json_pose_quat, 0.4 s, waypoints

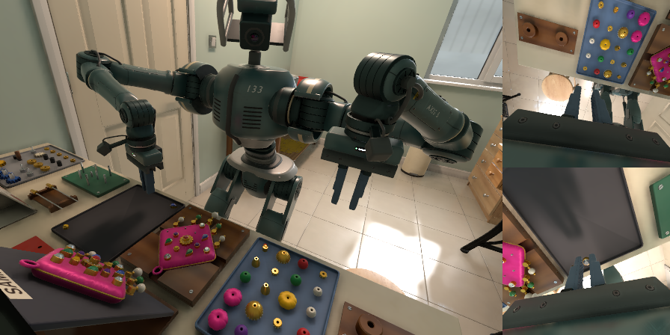R 382 -107 69, 0 0 -100, -21 -98 0, 13. L 333 385 210, -1 -1 -100, 7 -100 1, 20. Base. Camera 740 411 451, -78 -43 -46, -51 86 7
{"right": {"position": [0.382, -0.107, 0.069], "rotation": [0.001, 0.994, -0.105, -0.001], "gripper": 0.013}, "left": {"position": [0.333, 0.385, 0.210], "rotation": [0.005, 0.999, 0.033, -0.003], "gripper": 0.020}, "base": [0.000, 0.000, 0.000]}

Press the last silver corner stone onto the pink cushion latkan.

{"right": {"position": [0.432, -0.001, 0.066], "rotation": [0.000, 0.954, -0.301, 0.000], "gripper": 0.000}}
